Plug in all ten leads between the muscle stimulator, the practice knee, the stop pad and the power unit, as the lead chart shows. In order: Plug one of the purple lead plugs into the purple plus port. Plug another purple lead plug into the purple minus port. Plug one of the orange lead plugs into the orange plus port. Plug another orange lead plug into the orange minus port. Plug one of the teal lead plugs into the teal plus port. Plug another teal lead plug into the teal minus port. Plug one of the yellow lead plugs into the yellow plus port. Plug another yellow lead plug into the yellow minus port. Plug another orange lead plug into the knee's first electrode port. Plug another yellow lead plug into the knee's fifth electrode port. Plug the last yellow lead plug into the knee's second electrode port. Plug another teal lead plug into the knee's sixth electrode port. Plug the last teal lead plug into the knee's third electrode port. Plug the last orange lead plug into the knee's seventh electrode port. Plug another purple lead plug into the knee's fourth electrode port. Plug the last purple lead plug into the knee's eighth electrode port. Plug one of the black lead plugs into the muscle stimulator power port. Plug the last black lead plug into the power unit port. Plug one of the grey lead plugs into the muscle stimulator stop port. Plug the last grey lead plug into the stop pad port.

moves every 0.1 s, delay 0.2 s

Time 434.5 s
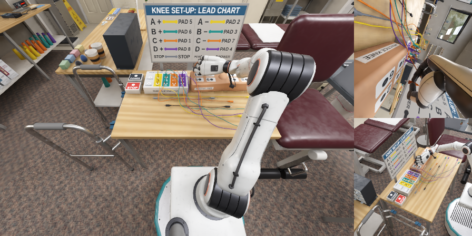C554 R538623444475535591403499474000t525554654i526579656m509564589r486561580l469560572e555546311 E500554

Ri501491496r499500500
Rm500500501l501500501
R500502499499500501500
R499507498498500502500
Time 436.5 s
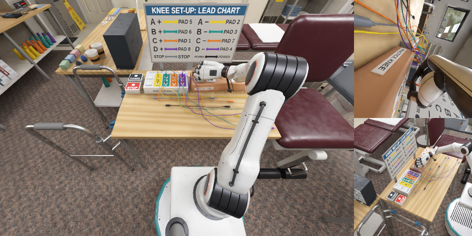C554 R537632444474538589403495474000t524554655i526579657m509565588r485561579l468560572e557549315 E500554

hold
R500503499
R500503499
R500504499
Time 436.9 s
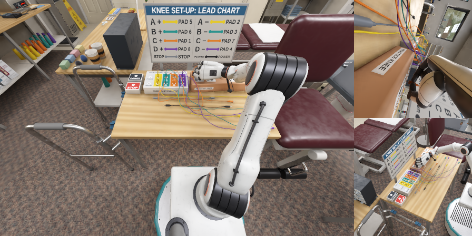C554 R538632444474538589404495474000t524555655i526579657m509565588r485561579l468560572e557549315 E500554

hold
hold
Rt503519490m500499501
Rt502512493i502488493m500498505r501498503l501499502
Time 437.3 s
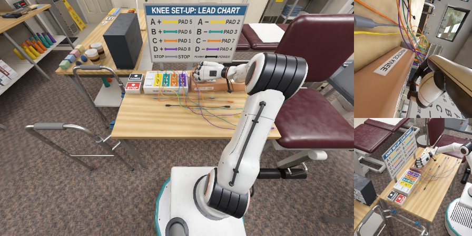C554 R538633443474538589404495474000t524555655i526579657m509565588r485561579l468560572e557549315 E500554

Rt500500498i500499498m500499508r501498505l501498506
Rt500494500i499506500m500496511r500498509l502496511
Rt500493500i499507500m500499512r500498507l501497509
Rt500493501i499506501m500500508r500499504
R500499499t500497500i500502500m500502505r500500503l500500503
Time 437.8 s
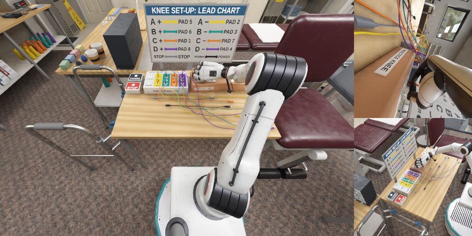C554 R538634443474539589403495474000t524552654i526582656m509561599r486559587l470556580e557549315 E500554

Ri500499500r500500503
R499497499t500501500r500500503
R498492500499499500500r500500503
R498487500r500499502l501500500
